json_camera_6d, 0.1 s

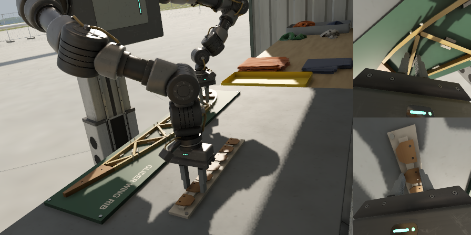R 49 182 823, 13 93 36, -86 -7 50, 38. L 132 -80 1454, 13 92 36, -95 22 -21, 17. Base. Camera 498, -13 -92 -36
{"right": {"position": [0.049, 0.182, 0.823], "rotation": [-0.492, 0.372, -0.787, -0.861, -0.072, 0.504], "gripper": 0.038}, "left": {"position": [0.132, -0.080, 1.454], "rotation": [0.276, 0.315, -0.908, -0.952, 0.219, -0.214], "gripper": 0.017}, "base": [0.000, 0.000, 0.000]}

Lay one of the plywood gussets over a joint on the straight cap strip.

{"right": {"position": [0.046, 0.172, 0.822], "rotation": [-0.492, 0.372, -0.787, -0.861, -0.071, 0.504], "gripper": 0.028}, "left": {"position": [0.131, -0.088, 1.451], "rotation": [0.277, 0.316, -0.907, -0.952, 0.219, -0.215], "gripper": 0.017}, "base": [0.000, 0.000, 0.000]}
